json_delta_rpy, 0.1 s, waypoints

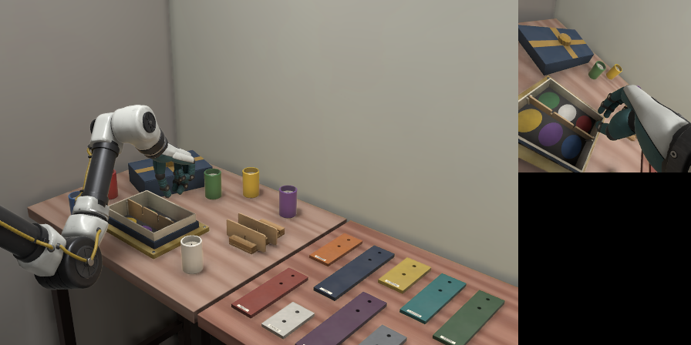R 565 -377 114, 0 0 -100, 90 -44 0, 13, tips 15 33 125, 24 62 125, 6 61 125, -10 40 66, -22 39 59. Base. Camera -662 -854 758, 89 20 -42, 22 -98 0

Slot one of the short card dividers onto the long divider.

{"arm": {"position": {"x": -13.9, "y": -83.0, "z": -3.6}, "rotation": {"roll": -1.6, "pitch": -2.2, "yaw": 0.3}, "grip": 0.15, "thumb": {"thumb_x": 0.0, "thumb_y": -0.1, "thumb_z": 0.2}, "index": {"index_x": 0.0, "index_y": 0.3, "index_z": 0.0}, "middle": {"middle_x": 0.0, "middle_y": -0.1, "middle_z": 0.3}, "ring": {"ring_x": -0.2, "ring_y": 0.1, "ring_z": -0.6}, "little": {"little_x": 0.6, "little_y": 0.2, "little_z": -0.6}}, "base": {"forward": -0.4, "left": 0.1, "turn_left": 0.0}}
